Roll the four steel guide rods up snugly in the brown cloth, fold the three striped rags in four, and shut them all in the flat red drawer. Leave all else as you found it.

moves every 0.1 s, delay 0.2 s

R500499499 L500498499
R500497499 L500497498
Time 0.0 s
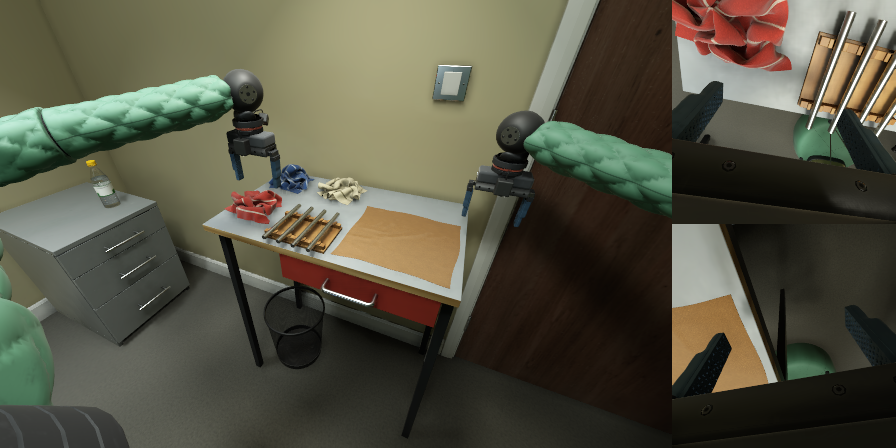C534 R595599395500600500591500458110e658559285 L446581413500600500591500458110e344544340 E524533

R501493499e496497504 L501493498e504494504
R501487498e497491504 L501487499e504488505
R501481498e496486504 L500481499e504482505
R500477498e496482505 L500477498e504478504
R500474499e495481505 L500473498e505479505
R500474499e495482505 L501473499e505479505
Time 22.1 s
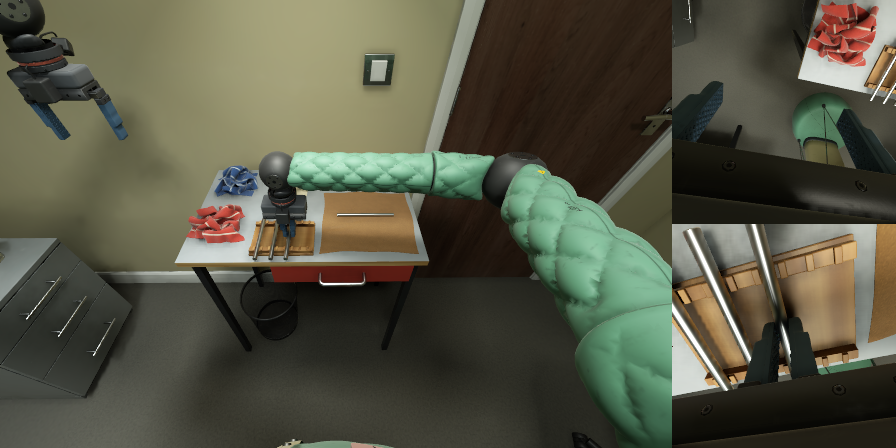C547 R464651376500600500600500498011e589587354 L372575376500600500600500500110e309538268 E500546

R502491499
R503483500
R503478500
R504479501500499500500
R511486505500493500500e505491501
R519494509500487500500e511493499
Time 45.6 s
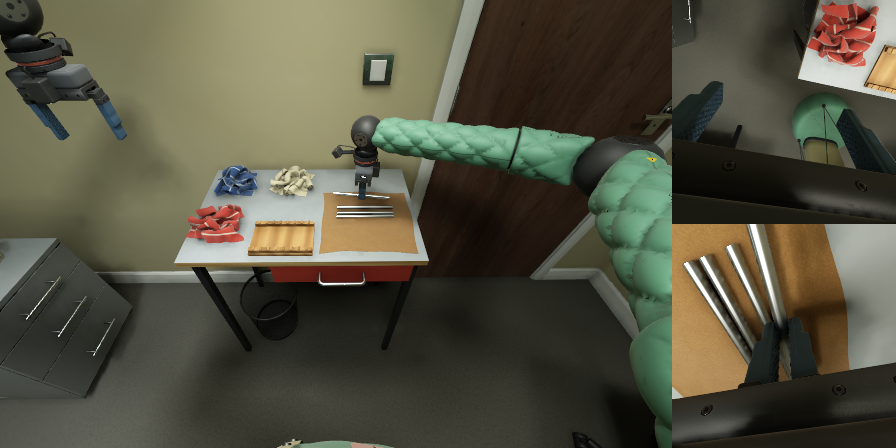C547 R519649415500600500507500600011e623574343 L372575376500600500600500500110e309538268 E500546

R502507500
R500507499
R500507499
R501504499
hold
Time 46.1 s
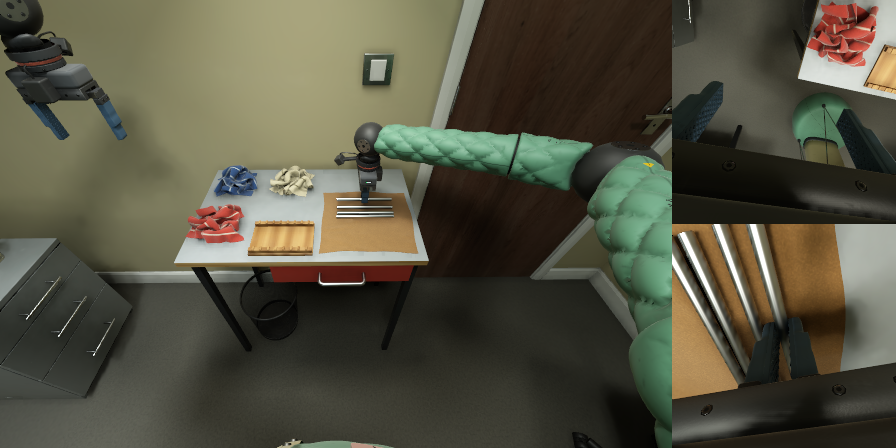C547 R521654416500600500500500600011e623576343 L372575376500600500600500500110e309538268 E500546

hold
hold
R501498497
R501498496
R501498496
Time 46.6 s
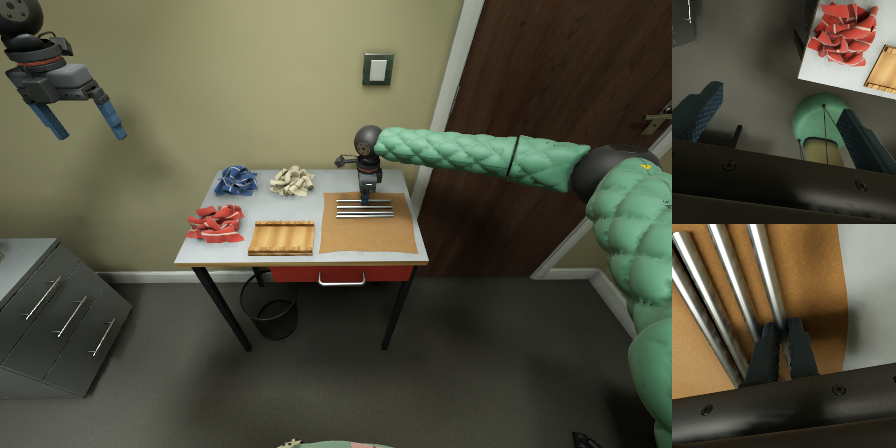C547 R521655415500600500500500600011e623576343 L372575376500600500600500500110e309538268 E500546

R501498496
R501498495
R501499495
R501499495
R501498495
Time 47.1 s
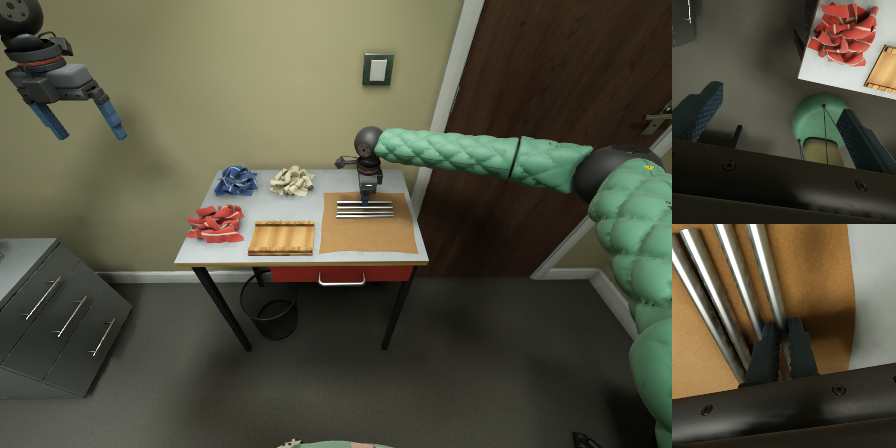C547 R521655413500600500500500600011e624577342 L372575376500600500600500500110e309538268 E500546

R501498495
R501498496
R501499496
R501499496
R501498496
